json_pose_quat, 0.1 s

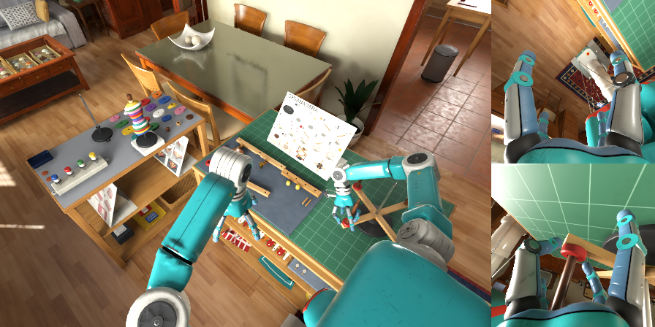R 238 -480 80, -52 32 -79, -69 -70 18, 47, tips 0 -30 123, 80 0 120, 0 30 123, -81 0 120. L 418 -14 493, 0 0 -100, -1 -100 0, 126, tips 0 73 123, 73 0 123, 0 -73 123, -73 0 123. Base. Camera 146 226 1133, 46 -47 -76, -73 -68 -2
{"right": {"position": [0.238, -0.480, 0.080], "rotation": [0.039, -0.864, 0.385, 0.320], "gripper": 0.047, "thumb": [0.000, -0.030, 0.123], "index": [0.080, 0.000, 0.120], "middle": [0.000, 0.030, 0.123], "ring": [-0.081, 0.000, 0.120]}, "left": {"position": [0.418, -0.014, 0.493], "rotation": [0.001, 1.000, -0.003, 0.001], "gripper": 0.126, "thumb": [0.000, 0.073, 0.123], "index": [0.073, 0.000, 0.123], "middle": [0.000, -0.073, 0.123], "ring": [-0.073, 0.000, 0.123]}, "base": [0.000, 0.000, 0.000]}

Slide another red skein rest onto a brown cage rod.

{"right": {"position": [0.239, -0.480, 0.080], "gripper": 0.052, "thumb": [0.000, -0.033, 0.123], "index": [0.091, 0.000, 0.113], "middle": [0.000, 0.032, 0.123], "ring": [-0.092, 0.000, 0.112]}}
